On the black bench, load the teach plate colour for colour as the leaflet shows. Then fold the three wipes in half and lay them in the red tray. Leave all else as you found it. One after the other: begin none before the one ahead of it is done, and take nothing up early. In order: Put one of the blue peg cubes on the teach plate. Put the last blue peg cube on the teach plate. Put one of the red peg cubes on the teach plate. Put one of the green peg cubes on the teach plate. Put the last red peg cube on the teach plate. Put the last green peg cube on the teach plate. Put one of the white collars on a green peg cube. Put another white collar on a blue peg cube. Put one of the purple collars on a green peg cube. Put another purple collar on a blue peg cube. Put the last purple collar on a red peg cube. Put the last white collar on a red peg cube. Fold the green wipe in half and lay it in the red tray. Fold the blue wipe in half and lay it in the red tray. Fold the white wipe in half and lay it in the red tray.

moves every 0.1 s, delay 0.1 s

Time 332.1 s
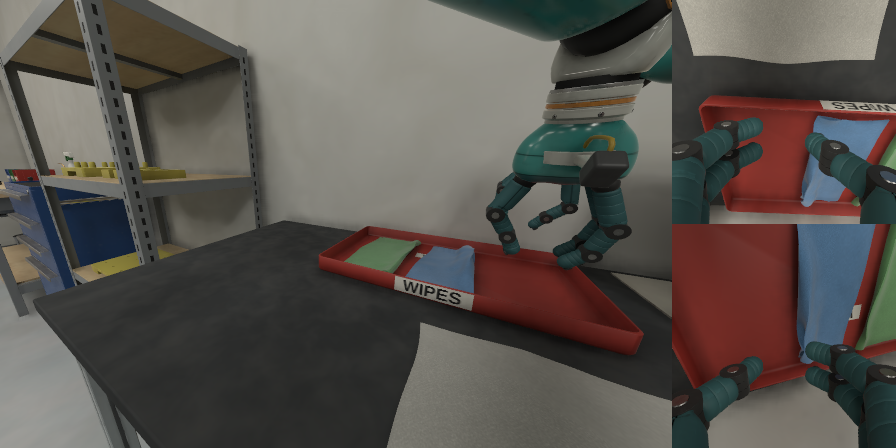C515 R585528359489595530416474548034t500474646i512526646m488525646e606467267 L559528321511598518414500551034t500526645i512475647m488475646e485466281 E505515

B445490490
B453491492
B463493494
R500502503 B475496495
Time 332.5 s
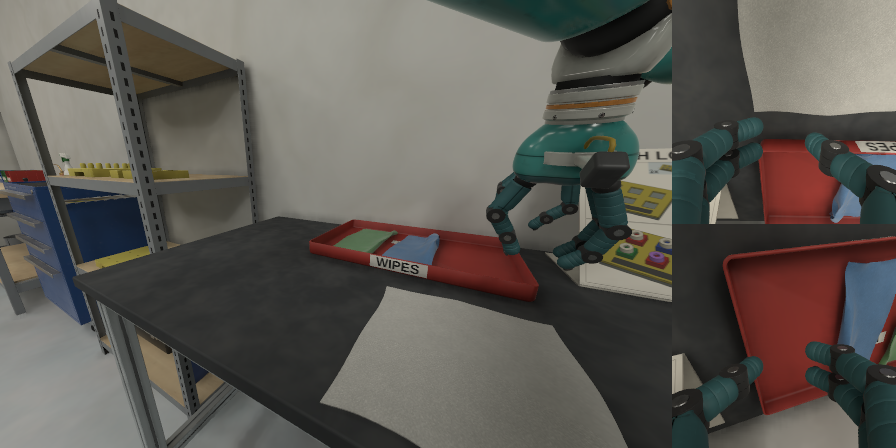C515 R585528359489594531416474548034t500474646i512526646m488525646e607468268 L559528321511598519414500551034t500526645i512475647m488475646e485467282 E505515

hold
hold
hold
hold
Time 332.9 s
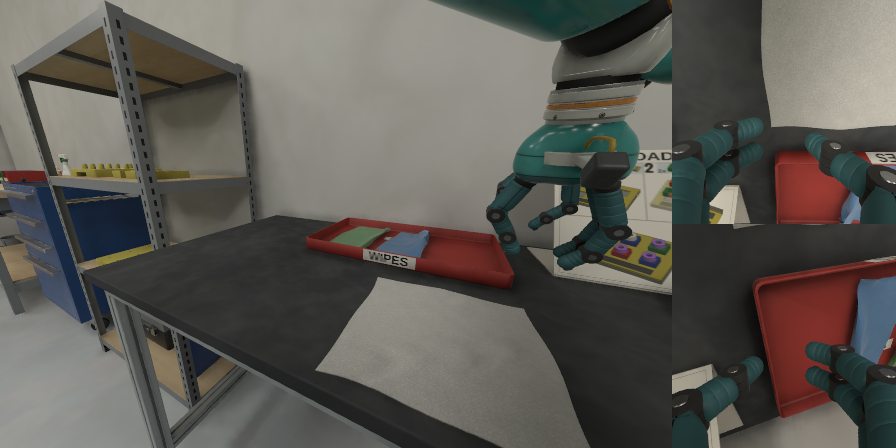C515 R585528359489594531416474548034t500474646i512526646m488525646e607468268 L559528321511598519414500551034t500526645i512475647m488475646e485467281 E505515

hold
hold
hold
hold
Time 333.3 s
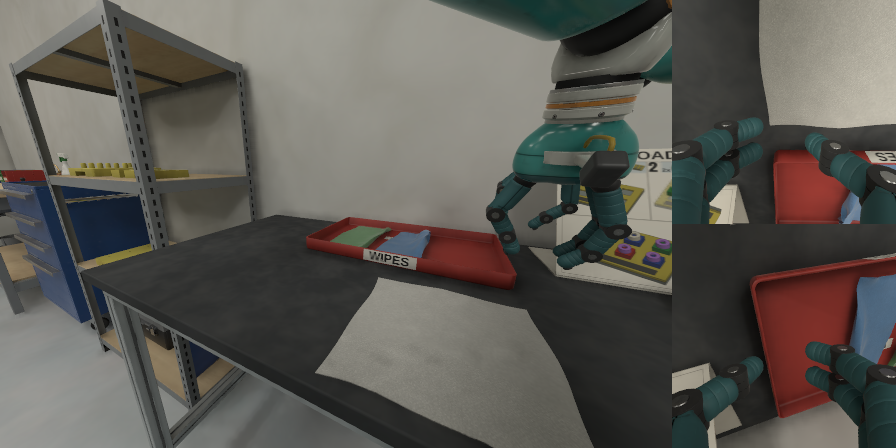C515 R585528359489594531416474548034t500474646i512526646m488525646e606467268 L559528321511598519414500551034t500526645i512475647m488475646e485467281 E505515

hold
hold
R494501497499500499500t500496500i500503500m500503500 L495501497499500500500t500504500i500496500m500496500
R488502495497499499500t500488500i500511500m500512500 L489502494498499501500t500512500i500488500m500488500
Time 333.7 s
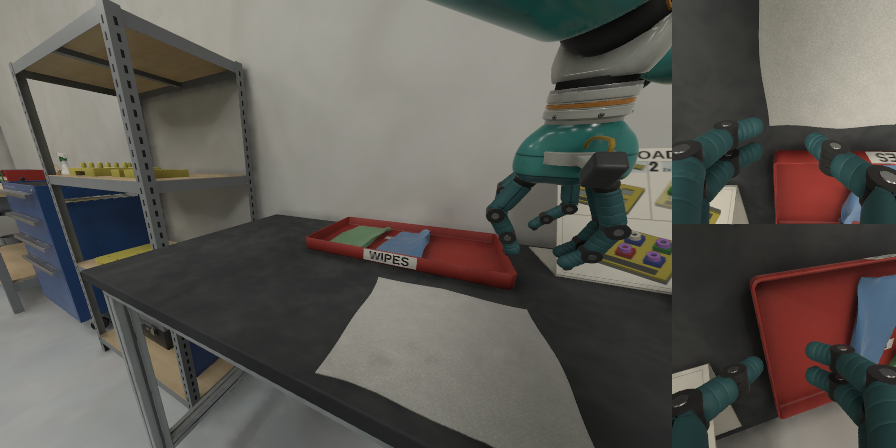C515 R585528359489595531416474548034t500474646i512526646m488525646e606467267 L559528321511598519414500551034t500526645i512475647m488475646e485467281 E505515

R480503493496498498500t500488500i500512500m500512500 L482503491497499502500t500512500i500488500m500488500
R476504491495499498500 L478503488497499502500i500491500
R473504489494499498500 L476504487497498502500
R473504489494498497500 L477504487496498503500
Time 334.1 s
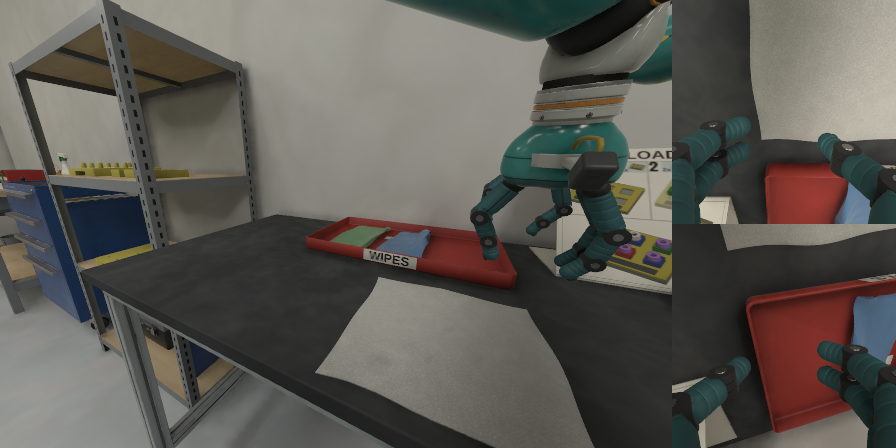C515 R577530356491596525415479548056t500463646i512536646m488536647e604467269 L552529317508598516413500550057t500538645i512464647m488464646e477465286 E505515

R474504489495498497500 L477504487496499503500
R474504489494498497500 L477503487496499502500
R474504489494498498500 L476503487496498502500
R473505489494498498500 L476504487496498503500
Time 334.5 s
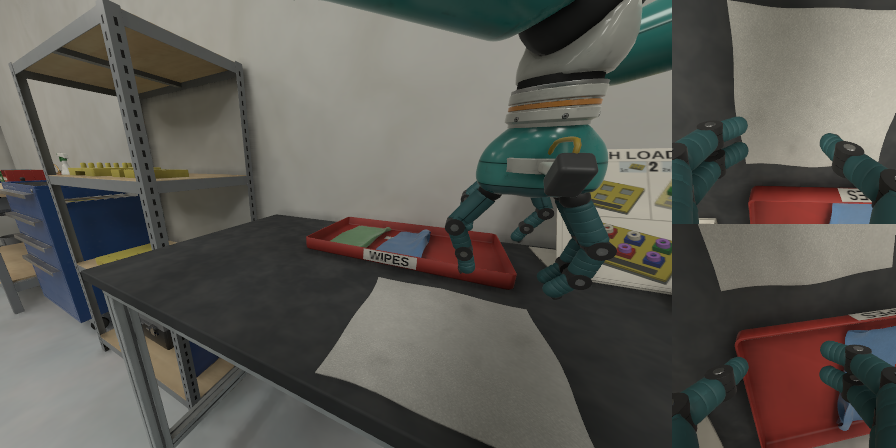C515 R567531351494598518413486547059t500461646i512538646m488537646e600466272 L543530312505599512412499548059t500539645i512462647m488462646e467463291 E505515

R474505489494498497500 L477504488496498503500
R474505490494498497500 L478505488495498503500
R476508490495499498500 L478508487496499502500
R478512490495500498500 L479511487497500502500
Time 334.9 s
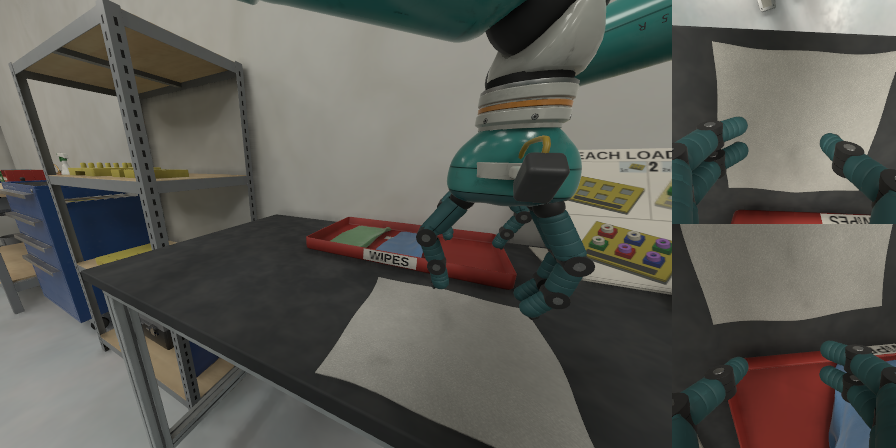C515 R556533346498600509411494545059t500461646i512538646m488538646e593465276 L533532306502600506411499545059t500539645i512462647m488462646e459463293 E505515

R481513490495500499500 L483513489
R484513492496499499500 L487513490498500501500
R488512494497500499500 L490511492
R492509496498500500500 L493508495498500501500
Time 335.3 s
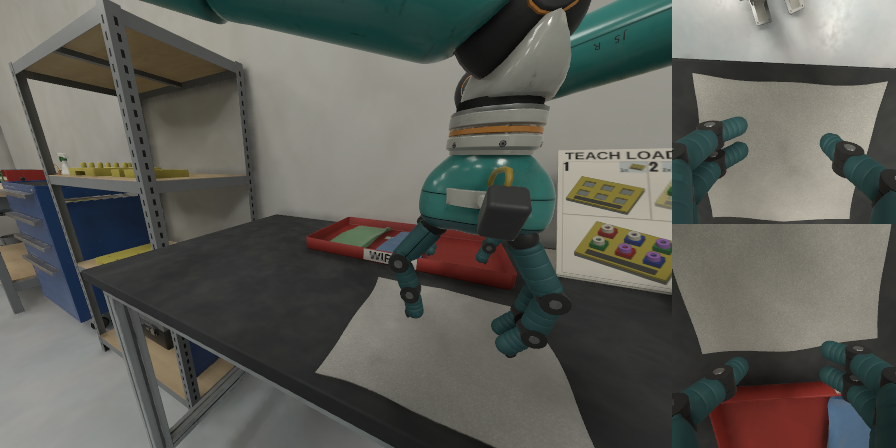C515 R546539341501600502411500545059t500461646i512538646m488538646e588468279 L524537300499600502411498545059t500539645i512462647m488462646e452464295 E505515

R496504497 L496504497
R499501499 L499502499
hold
hold
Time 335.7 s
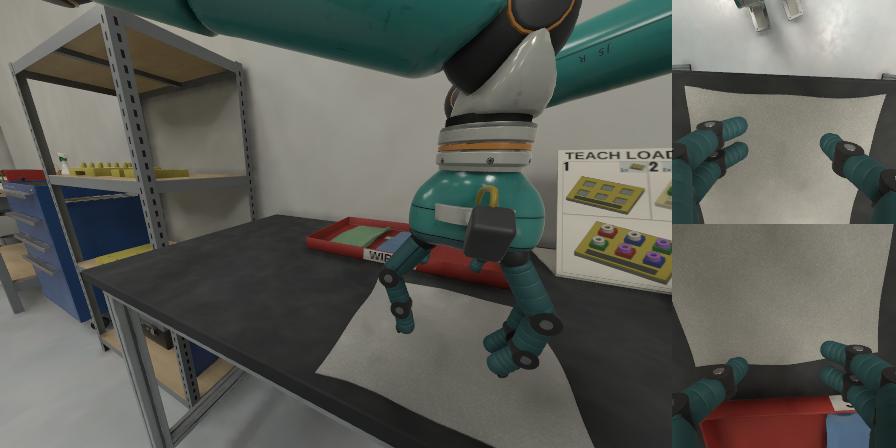C515 R544541340501600500411501545059t500461646i512538646m488538646e587469280 L522540299498600501411498545059t500539645i512462647m488462646e451466296 E505515

R500503501 L500502500
R500506501 L500505500
R501509501 L500509501
R501510501 L500511501500500499500
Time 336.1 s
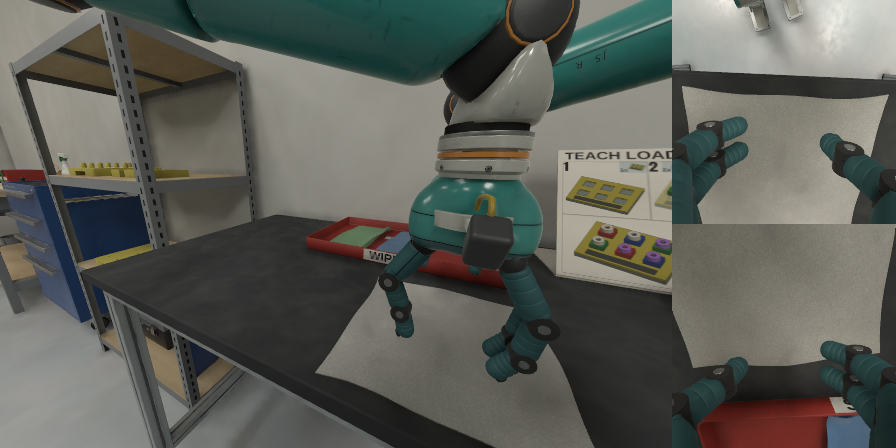C515 R544543340501600500411501545059t500461646i512538646m488538646e586470280 L522541299498600500411498545059t500539645i512462647m488462646e451466296 E505515

R500512501 L500511501
R500512502 L500511501
R501511502499500499500 L500512501
R501511502 L499512501
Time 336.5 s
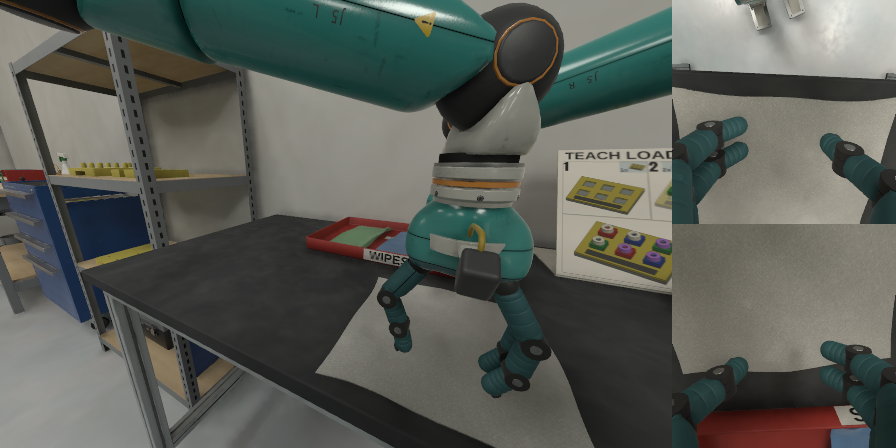C515 R544548341501600499411501545059t500461646i512538646m488538646e586473281 L522546299499600500411499545059t500539645i512462647m488462646e451469296 E505515

R500512501 L499511502
R500512501 L500511501
R500512501 L500512500
R501512501 L500512500
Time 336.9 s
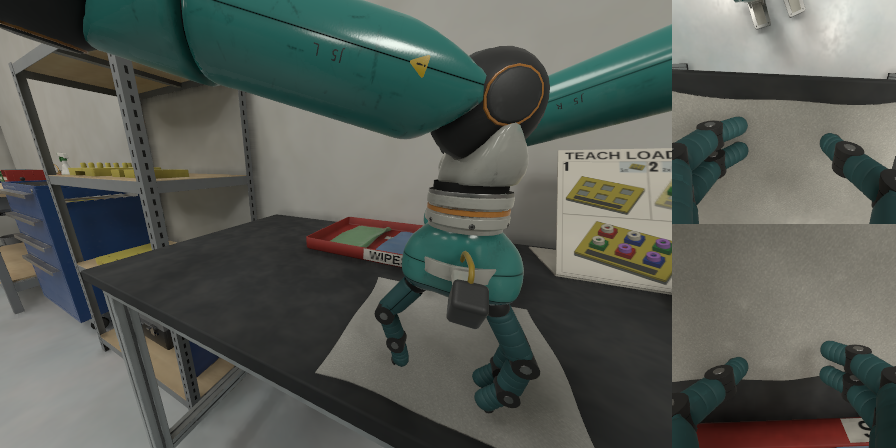C515 R544553341502600499411502545059t500461646i512538646m488538646e584475281 L522552300499600500411499545059t500539645i512462647m488462646e451472296 E505515

R501511501 L500511501
R500509500 L500509500
R500507500 L500507500
R500505500 L500505500
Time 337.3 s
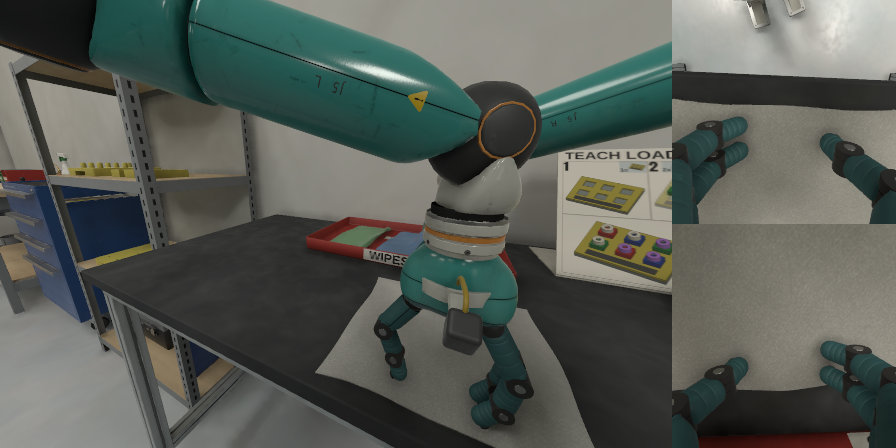C515 R544557342502600499411502545059t500461646i512538646m488538646e583478282 L522556300499600500411499545059t500539645i512462647m488462646e452475296 E505515

R500504500
R500504500500501500500
Rm500501501
Lm500498501
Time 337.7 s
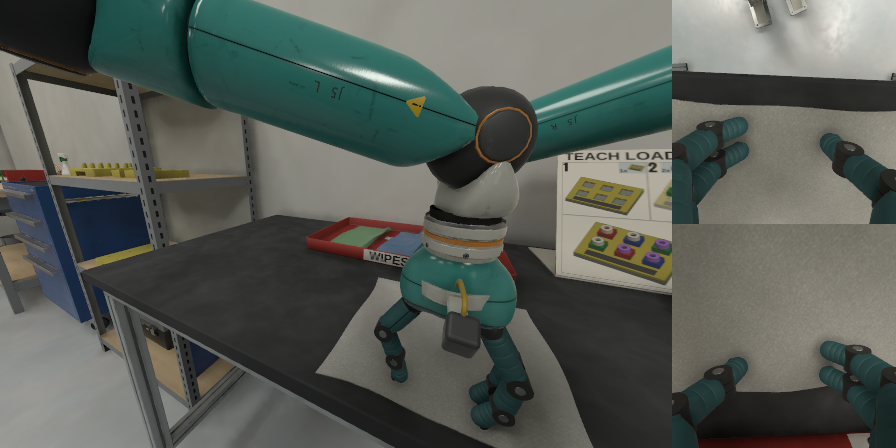C515 R544558342501600500411501545059t500461646i512537646m488537646e583479282 L522556300500600500411500545059t500539645i512463646m488463646e452476296 E505515

Rt500504500i500496501m500496501 Lt500496500i500503501m500503501
Rt500505500m500495501 Lt500495500i500505501m500505501
Ri500495500 Lt500495500
Rt500505500i500495500m500495500 Lt500495500i500505500m500505500
Rt500505500i500495500m500495500 Lt500495500i500505500m500505500
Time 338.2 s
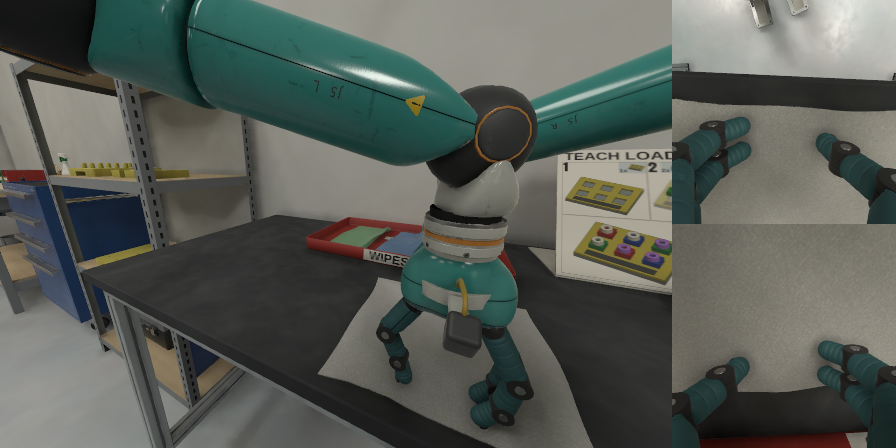C515 R544558342501600500411501545056t500463646i512536647m488536647e583479282 L523556300501600500411501545053t500535645i512465647m488465647e452476296 E505515

Ri500495500 Lm500505500
Rt500506499i500496499m500496499 Lt500498500i500505500m500505500
Rt500515497i500489498m500488498
Rt500524493i500483495m500481496
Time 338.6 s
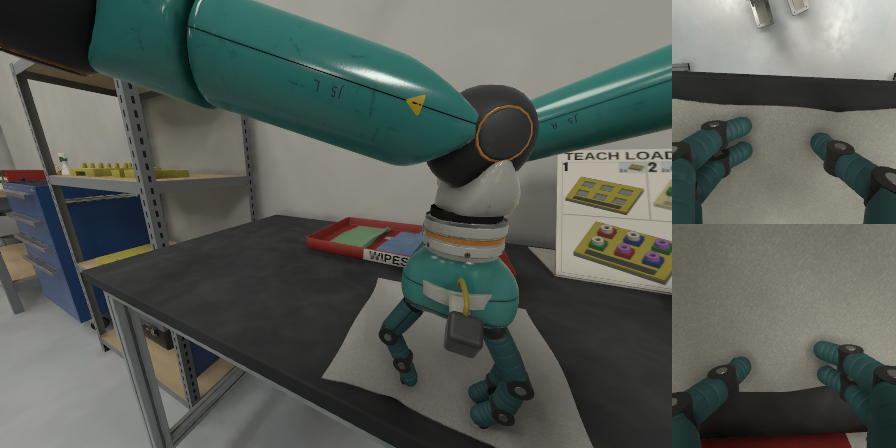C515 R544558342501600500411501545053t500464646i512532647m488536647e583479282 L523556300501600500411501545048t500531646i512466647m488466647e452476296 E505515

Rt500524492i500483495m500478495 Lt500491498i500506499m500507499
Rt500514496i500488498m500481497 Lt500483495i500513497m500513497
Rt500485506i500512504m500506503 Lt500479493i500517496m500518496
Rt500480507m500513505 Lt500488497i500514498m500514498
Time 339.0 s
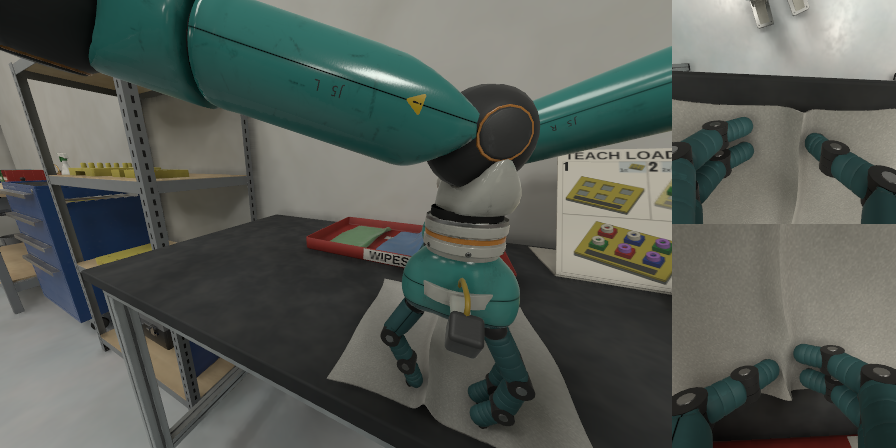C515 R544558342501600500411501545010t500489639i512514642m488518643e583479282 L523556299501600500411501545037t500523644i512469646m488469646e452476296 E505515

Rt500482505m500516504 Lt500497500i500506500m500507499
Rt500489502i500510502m500514503 Lt500503503i500501501m500502501
R500500501500500500500t500492501i500508501m500514502 L500500501500500500500i500500501
Rt500493501i500507501 Lt500502502
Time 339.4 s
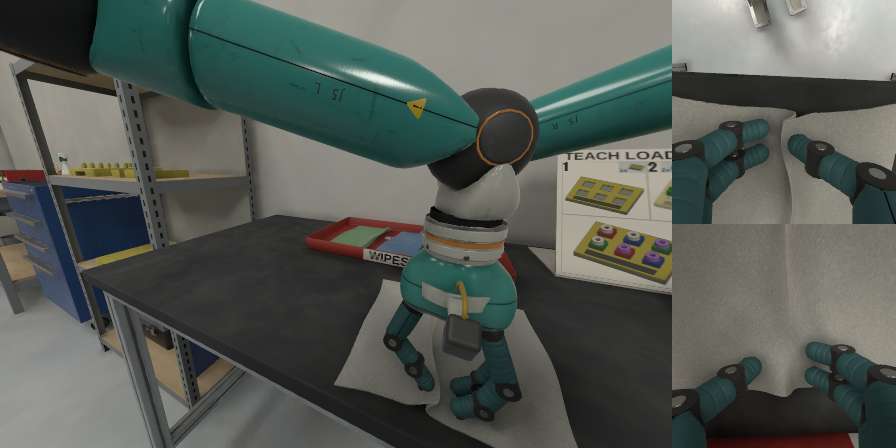C515 R544558342501600500411501545037t500472645i512526646m488525646e583479282 L522557300499600500411499545015t500512641i512480644m488480644e452476296 E505515

Ri500504500m500510501 Lt500500501i500501501m500501501
Rt500501500i500499500m500508501 Lm500502501
Lt500498500i500502500m500502500
Rt500503500i500497500m500504501 Lt500499500i500501500
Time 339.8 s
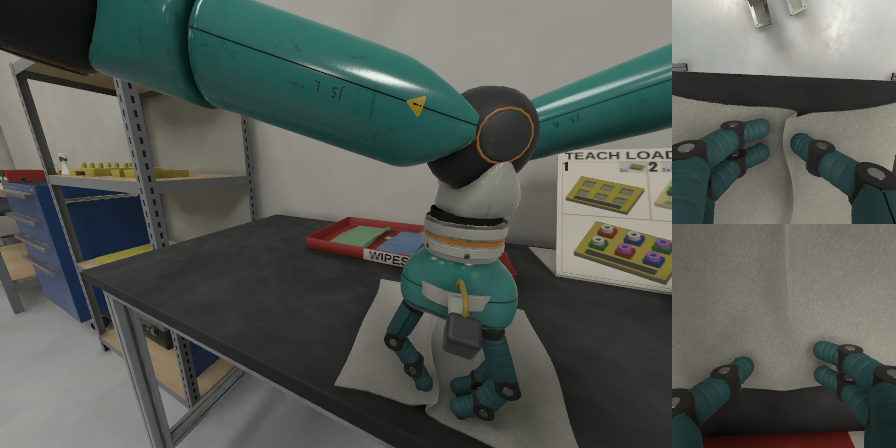C515 R545557342501600500411501546049t500466646i512532647m488533647e584478282 L522556300500600500411500545016t500514643i512481645m488481645e452476296 E505515

R499503500m500503501 L499503501t500501501i500500501m500501500
R499505500m500502501 L499504501i500499501m500500501
R500506500499499500500t500501500m500501501 L499504501t500503501m500499501
Rt500502500m500500501 Lt500502501
Rt500502499 L499505501t500502501
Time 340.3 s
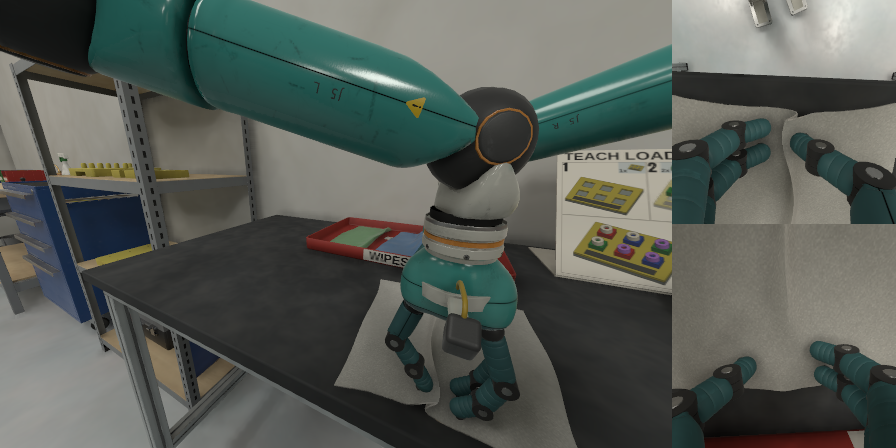C515 R544558342501600500411501545045t500468646i512529647m488533647e584479282 L522557300500600500411500545016t500514644i512481645m488481646e452476296 E505515

R500506500499500500500m500499500 Lt500502501
Rt500503499m500499500 Li500498501
Rm500498501
Rm500498501
hold
Rm500497500 Lt500496499i500503500m500503500
Rt500503500 Lt500489496i500509498m500509498
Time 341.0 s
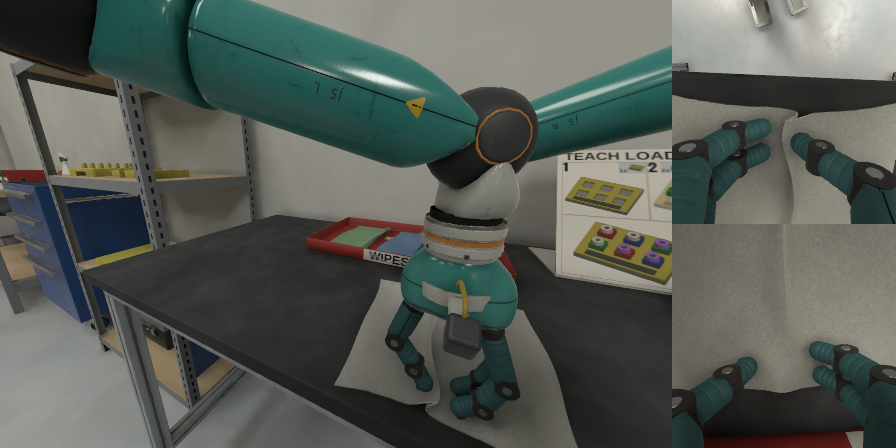C515 R544558342501600500411500545043t500469645i512529647m488532647e584479282 L523556300500600500411500545016t500514644i512481645m488482646e452476296 E505515

Ri500501500m500496500 Lt500481491i500515495m500516495
Lt500483492i500515495m500516495
Rm500495500 Li500513496m500515495
Lt500488494
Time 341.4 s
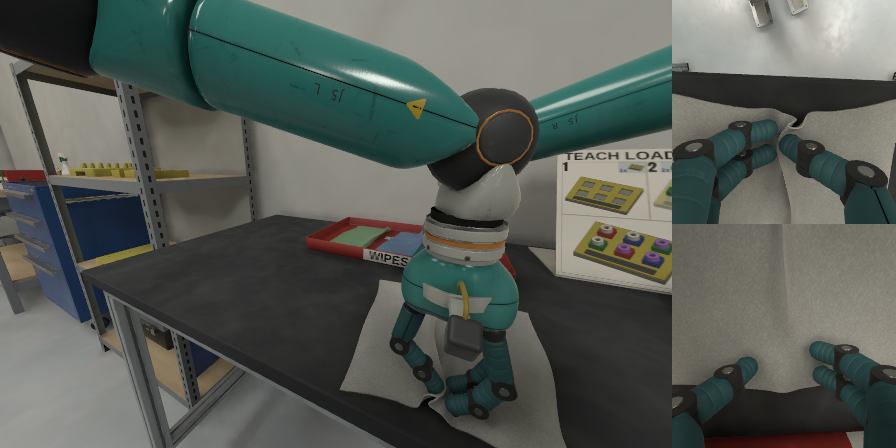C515 R544558342501600500411501545043t500470645i512529647m488532647e584479282 L523557300500600500411500545001t500505641i512487644m488487644e452476296 E505515

Rm500494500 Li500513496
Lt500487494
Rm500493500 Li500513495m500514495
Rt500503500 Lt500487493
Lt500487493i500514495
Rm500493499
hold
Rm500492499 Lm500515494
hold
hold
Rm500493499
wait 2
